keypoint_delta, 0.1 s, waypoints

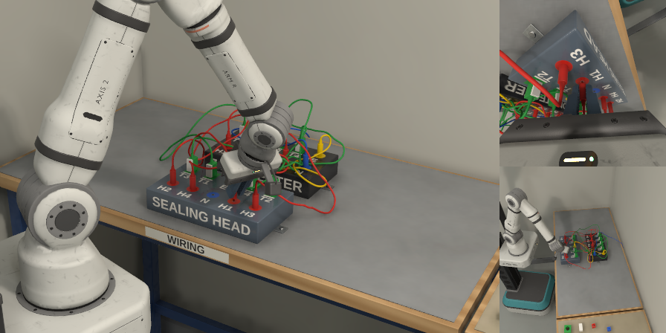R -14 726 1401, -27 84 48, -87 0 -50, 11. Base. Camera 805, 1 43 90, 100 -2 0

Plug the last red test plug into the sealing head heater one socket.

R498518504491501492510501502 B500500500
